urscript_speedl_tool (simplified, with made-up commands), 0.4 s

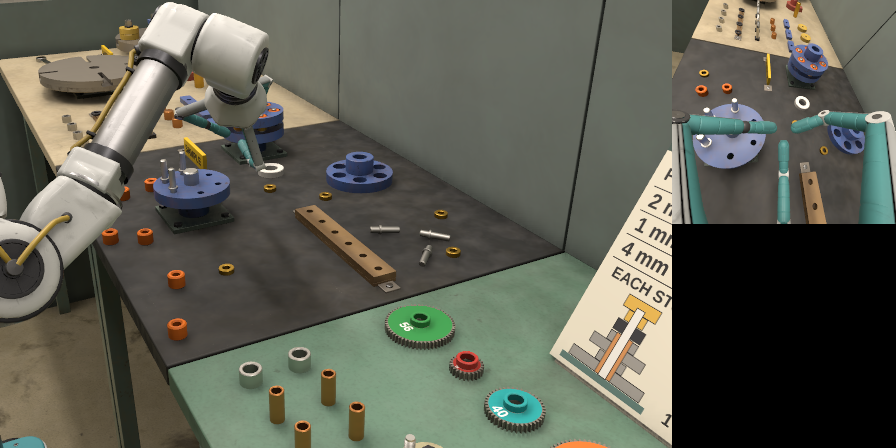R -151 403 1122, -10 65 75, 99 10 4, 21, tips 0 -17 167, 15 9 167, -15 8 167. Base. Camera 524, 0 44 90, 100 -1 0

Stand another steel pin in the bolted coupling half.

speedl(in_tool([-0.062, 0.086, -0.009, 0.13, -0.34, -1.39]), a=5)
rq_move(224)
set_thumb([0.000, 0.000, 0.000])
set_index([0.000, 0.000, 0.000])
set_middle([0.000, 0.000, 0.000])
set_base([0.000, 0.000, 0.000])
